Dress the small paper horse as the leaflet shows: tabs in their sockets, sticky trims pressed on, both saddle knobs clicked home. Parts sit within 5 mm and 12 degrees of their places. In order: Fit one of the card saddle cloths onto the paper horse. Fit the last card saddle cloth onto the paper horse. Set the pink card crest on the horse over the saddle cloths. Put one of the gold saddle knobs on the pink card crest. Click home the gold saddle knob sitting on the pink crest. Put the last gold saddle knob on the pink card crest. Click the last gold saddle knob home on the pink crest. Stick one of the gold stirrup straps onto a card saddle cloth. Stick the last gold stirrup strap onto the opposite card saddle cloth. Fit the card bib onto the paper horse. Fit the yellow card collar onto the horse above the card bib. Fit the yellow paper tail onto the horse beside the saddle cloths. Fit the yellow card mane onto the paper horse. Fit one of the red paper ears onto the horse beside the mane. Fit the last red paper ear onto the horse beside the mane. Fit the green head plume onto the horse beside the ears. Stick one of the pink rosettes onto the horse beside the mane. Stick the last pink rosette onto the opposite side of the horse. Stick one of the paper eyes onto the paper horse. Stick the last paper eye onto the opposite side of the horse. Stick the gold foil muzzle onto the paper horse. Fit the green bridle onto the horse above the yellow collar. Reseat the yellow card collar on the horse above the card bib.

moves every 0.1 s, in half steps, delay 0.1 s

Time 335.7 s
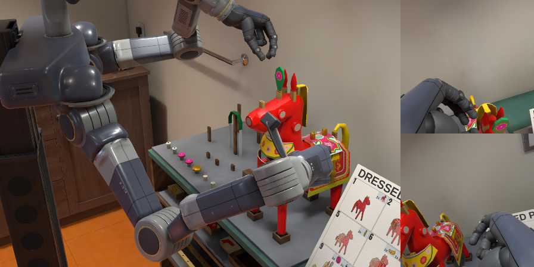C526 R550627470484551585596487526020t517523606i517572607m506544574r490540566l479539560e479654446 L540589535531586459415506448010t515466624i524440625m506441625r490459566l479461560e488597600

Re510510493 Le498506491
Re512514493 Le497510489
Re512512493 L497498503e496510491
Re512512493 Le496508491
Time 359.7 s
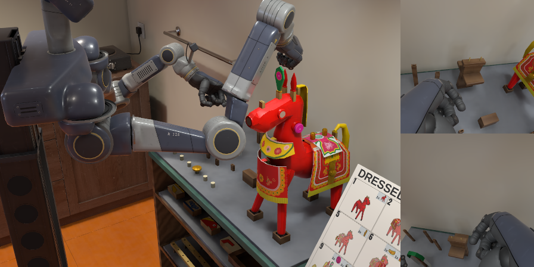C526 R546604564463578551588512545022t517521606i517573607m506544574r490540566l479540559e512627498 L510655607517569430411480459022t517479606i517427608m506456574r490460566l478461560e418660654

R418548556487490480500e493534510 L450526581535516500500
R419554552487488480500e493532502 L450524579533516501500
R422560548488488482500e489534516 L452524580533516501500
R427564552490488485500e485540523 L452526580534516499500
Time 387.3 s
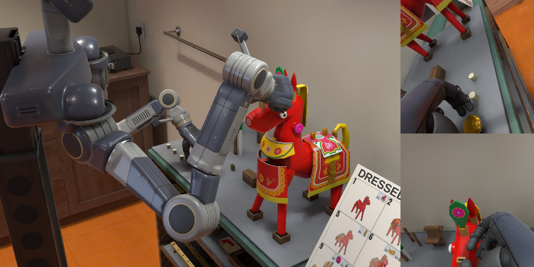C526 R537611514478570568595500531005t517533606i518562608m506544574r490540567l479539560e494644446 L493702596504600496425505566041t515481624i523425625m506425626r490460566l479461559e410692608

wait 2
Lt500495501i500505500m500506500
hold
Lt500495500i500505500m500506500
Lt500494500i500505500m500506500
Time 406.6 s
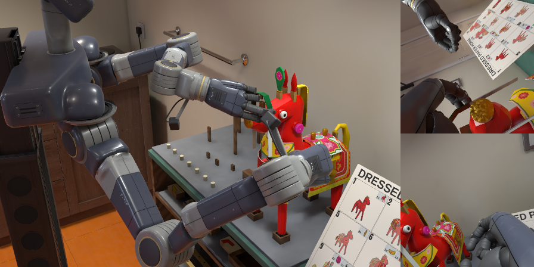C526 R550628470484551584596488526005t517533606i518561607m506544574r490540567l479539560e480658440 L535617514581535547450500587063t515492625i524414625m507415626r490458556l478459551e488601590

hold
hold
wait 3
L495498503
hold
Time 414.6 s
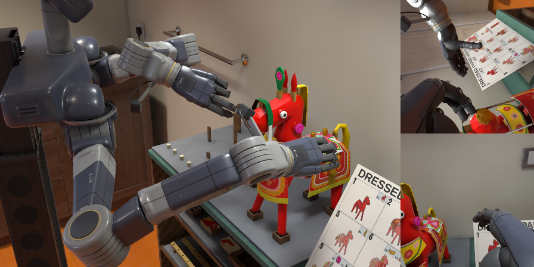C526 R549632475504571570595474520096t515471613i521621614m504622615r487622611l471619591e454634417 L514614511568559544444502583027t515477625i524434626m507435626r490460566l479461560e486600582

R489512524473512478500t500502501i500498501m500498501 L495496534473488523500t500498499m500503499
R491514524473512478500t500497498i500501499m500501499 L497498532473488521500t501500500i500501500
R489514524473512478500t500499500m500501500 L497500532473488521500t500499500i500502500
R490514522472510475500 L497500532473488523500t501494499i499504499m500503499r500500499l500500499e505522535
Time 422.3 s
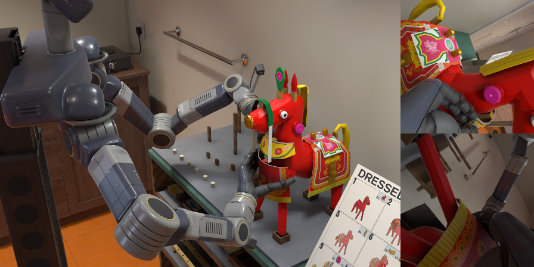C526 R547662521585466541456499590096t516478618i521617618m504612623r487612619l472606601e475635425 L542644534478505403413454518001t515462625i524446626m506446626r490459566l479461560e465673605

Lt501494497i499503498m500501498l500500499
Lt501490496i498504498m500503498r500500497l501500497
Ri501493503 Lt501489496i498504498m500504498
Li498505498
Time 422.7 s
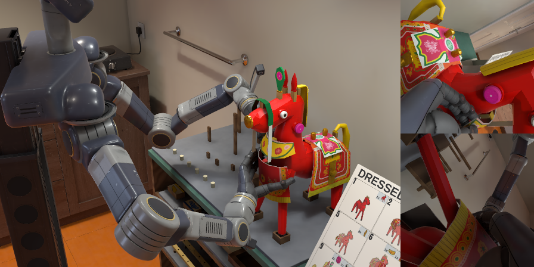C526 R547662521585466541456499590096t515478617i521616618m504612623r487612619l472606601e475634425 L542644534478505403413454518000t515461624i524446626m506446625r490459565l479461559e465673605

Lt501491497r500500497l501500497
hold
Lr499500497
L497496503r499500497l500500498
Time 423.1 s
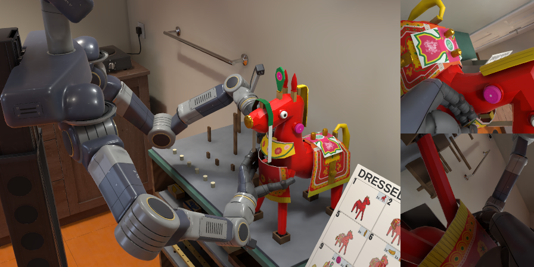C526 R547662521585466541456499590096t515478617i521616618m504612623r487612619l472606601e475634425 L542644534478505403413454518000t515460624i523446625m507446625r491460561l480461555e465673605

L497490503
R498498501498500501500 L497488503
R496498501497500503500t499504501i500493503r500495502 L498490501r500499498l500499498
R496498501496498505500 L498494501
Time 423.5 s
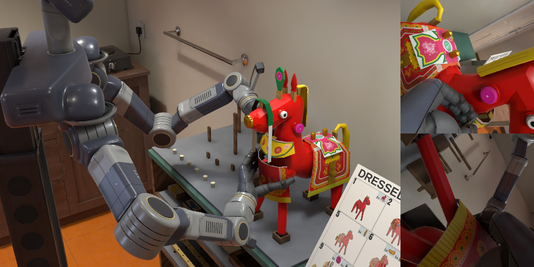C526 R547662521585468542456500590096t515478617i521616618m504612623r487612619l472606601e475634425 L541643534478505403413454518000t515460624i523446626m507447625r490460559l479461553e466673605

R496498499496498505500
R496496501496498505500
R496496501496498505500 Lr500499499l500499499
R496496501496498505500
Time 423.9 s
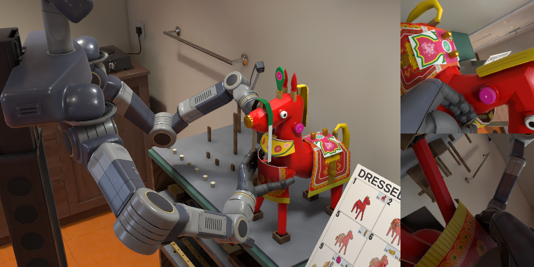C526 R547662521586472544455500589096t516478617i521616618m504612623r487612619l472606601e475631424 L542642534478505403413454518000t515460624i523446626m507447625r490459557l479460552e466672605

R496496501496498505500
R496496499495498505500r500494502 Lr500498499l500499500
R496498501495498505500
R496496501496498505500
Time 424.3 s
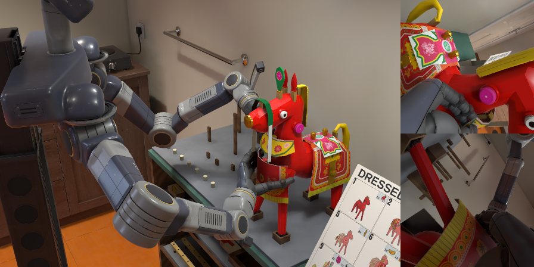C526 R546662521586477546453501588096t516478617i521616618m504612623r487612619l472606601e475627424 L542642534478505403413454518000t515460624i523446626m507447625r490457556l478458551e466672605

R496492501496498505500
R497488503
R497484503e495496496
R497488503
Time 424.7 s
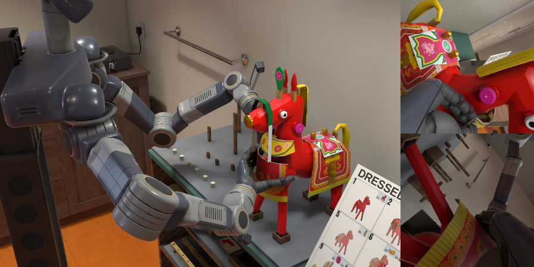C526 R546661521586481547452502588096t516478617i521616618m504612623r487612619l472606601e475623424 L541642534478505403413454518000t515460624i523446626m507447625r490457556l478458551e466672605

hold
R497498503
hold
hold
R498498501499500502500 L496496501
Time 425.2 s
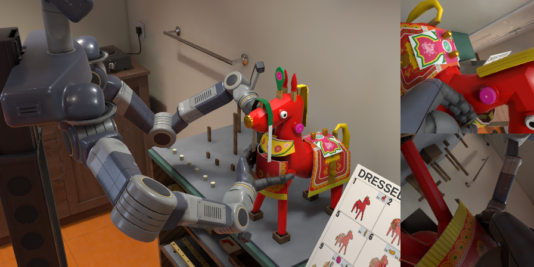C526 R546659521586481547452502588096t516478617i521616618m504612623r487612619l472606601e474623423 L542642534478505403413454518000t515460624i523446626m507447625r490457556l478458551e466672605

R498498501498498501500 L496494501499500498500
R498498501498498501500
R499498502497498503500t497504501m501495501r501494502 L497498503
R501498504
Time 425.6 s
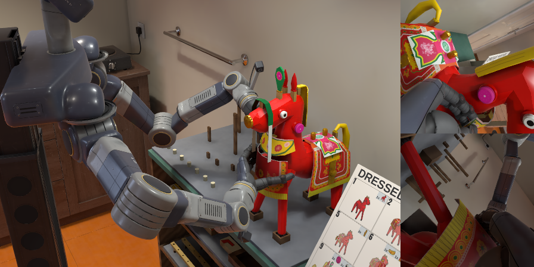C526 R546659521586482548451502587096t516478617i521616618m504612623r487612619l472606601e475622424 L541642534478504403413455518000t515460624i523446626m507447625r490457556l478458551e466672605

R504498507
hold
hold
hold
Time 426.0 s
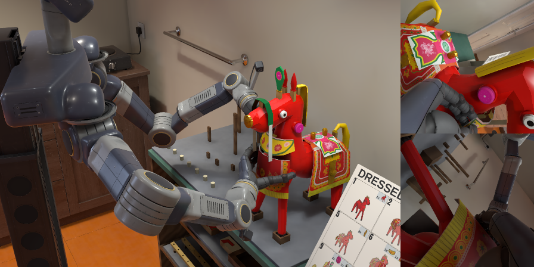C526 R547659522586484549451502587096t516478617i521616618m505612623r487612619l472606601e476621424 L541642534478504403413455518000t515460624i523446626m507447625r490457556l478458551e465672605

R498502501
R498506501
R497510503
R497510503
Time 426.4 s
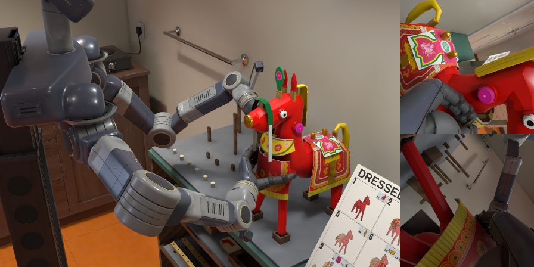C526 R547660522586484549451502587096t516478617i521616618m505612623r487612619l472606601e476621424 L541642534478504403413455518000t515460624i523446626m507447625r490457556l478458551e465672605

R498508501
R498506501
R498504501
hold
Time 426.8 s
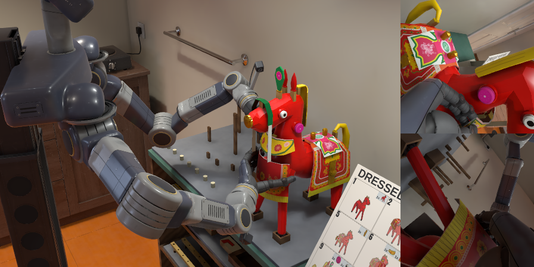C526 R547662522586484549451502587096t516478617i521616618m505612623r487612619l472606601e477623425 L541642534478504403413455518000t515460624i523446626m507447625r490457556l478458551e465672605

hold
hold
Rt499502501i500497502m500498501r500497501 L498502501
R499498502502500499500t500499500i500500501m500500501r500500501 L498506499
Rt499499499i500501499m500501499r500502499l500502499 L498508499
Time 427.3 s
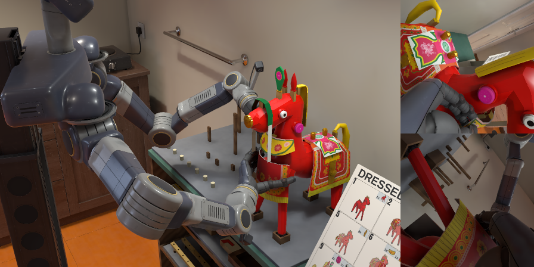C526 R547663522586484549451502587096t516478617i521617618m505612623r487612619l472606601e477623425 L541642534478504403413455518000t515460624i523446626m507447625r490457556l478458551e465672605

R496498501t502497499i500502498m500503498r500503498l500503498 L498506501
R485500494t502496498i500503497m500504497r500503497l500504497 L498502501
R474502488t501493496i500507494m500507494r500510493l500510492 L498500501
R466504482t497495496i500504496m500509493r500510493
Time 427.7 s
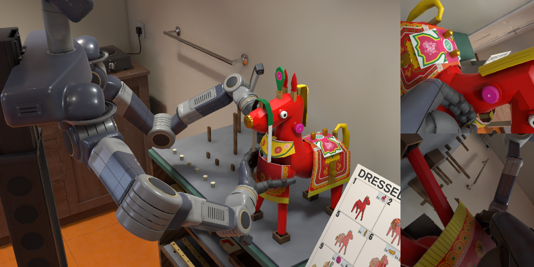C526 R546663521586483549451501587096t517475616i521619616m505615621r487615618l472608600e476623424 L542643534478504403413455518000t515460624i523446625m507446625r490457556l478458551e465673605

R458506478i500502498m499507494r500507494
R451508474t498500499l499505495
R446508472r500500499l499504496
R451506474e461494483
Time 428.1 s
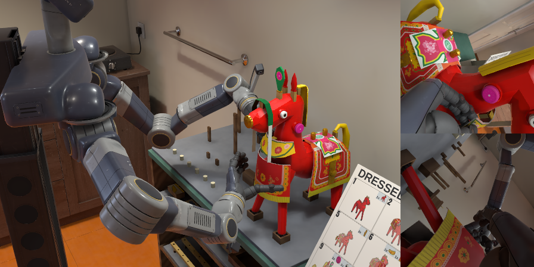C526 R538664516586483548451501587096t515470612i521623613m504624614r487624610l472617593e469622421 L541644534478504403413455518000t515460624i523446625m507446625r490457556l478458551e465673605

R464504481
R479502492l500501499
hold
hold
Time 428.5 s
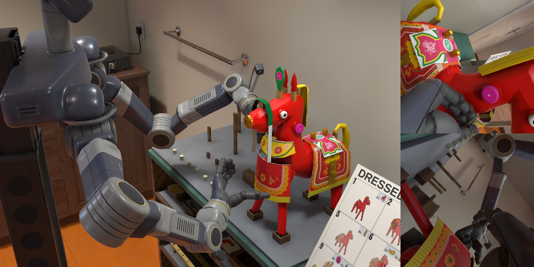C526 R530666512586483548451501587096t515470612i521623613m504624614r487624610l471619590e463621418 L541643534478504403413455518000t515460624i523446625m507447625r490457556l478458551e465673605

hold
hold
Lt500496499i500503499m500501500
Lt499500500i500501500m500501500
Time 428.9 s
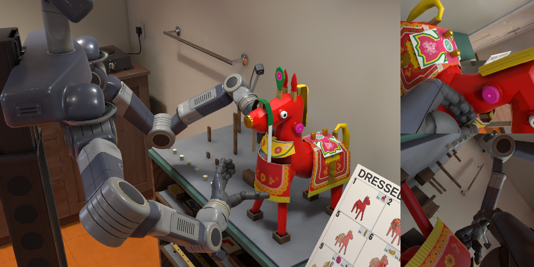C526 R530666512586483549451501587096t515470612i521623613m504624614r487624610l471620590e463621418 L541643534478504403413455518000t515460624i523446625m507446625r490457556l478458551e465673605

Lt500501500i500498500m500498500
Lt500503500i500497500m500497500
Li500497500
Lm500498500
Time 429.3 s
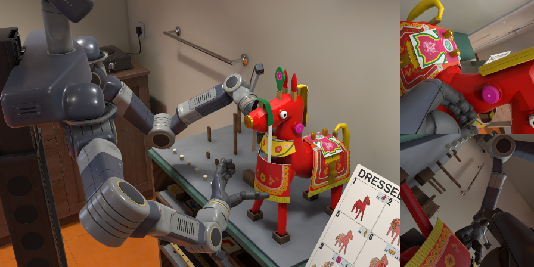C526 R530666512586483549451501587096t515470612i521623613m504624614r487624610l471620590e463621418 L541643534478504403413455518003t515462624i523444626m507445625r490457556l478458551e465673605

Li500498500m500498500r500501502l500501501
Lr500502506l501502505
Lt500501500r500502504l500502504
Lr500502506
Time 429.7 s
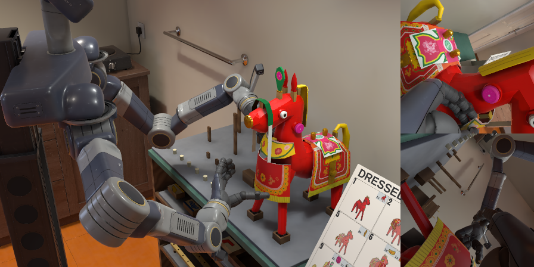C526 R530666512586483549451501587096t515470612i521623613m504624614r487624610l471620590e463621418 L541643534478504403413455518007t515464624i524442626m507442625r490457557l478459551e465673605

L500498508r500501504l500500502
L503498520r500501503
L503496532r500500502
L505496541r500500502l500500502
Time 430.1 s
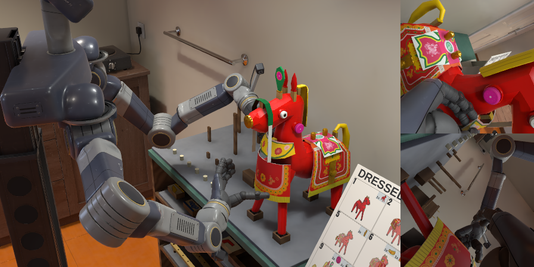C526 R530666512586483549451501587096t515470612i521623613m504624614r487624610l471620590e463621418 L542643536478504403413455518008t515465624i524442626m507442625r490460564l478460556e465673606

R498498501 L507494548
L509492555
L509490555l501501502
L508492546
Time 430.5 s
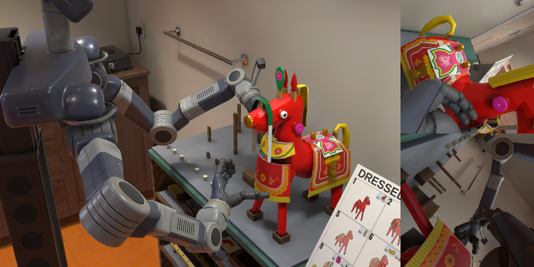C526 R530666512586483549451501587096t515470612i521623613m504624614r487624610l471620590e463621418 L544642546478504403413455518008t515465624i524442626m507442625r490460566l478460558e466671609

L504494530
hold
hold
hold
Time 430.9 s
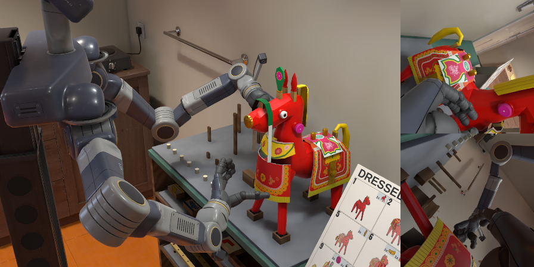C526 R530666512586483549451501587096t515470612i521623613m504624614r487624610l471620590e463621418 L546641553478504403413455518008t515465624i524442626m507442625r490460566l479461559e467670611

hold
hold
hold
hold
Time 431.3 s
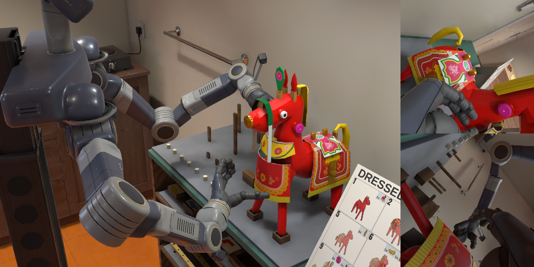C526 R530666512586483549451501587096t515470612i521623613m504624614r487624610l471620590e463621418 L546641552478504403413455518008t515465624i524442626m507442625r490460566l479461559e467670611

hold
hold
hold
hold
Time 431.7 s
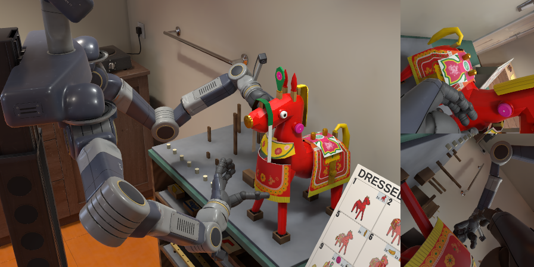C526 R530666512586483549451501587096t515470612i521623613m504624614r487624610l471620590e463621418 L546641552478504403413455518008t515465624i524442626m507442625r490460566l479461559e467670611

done
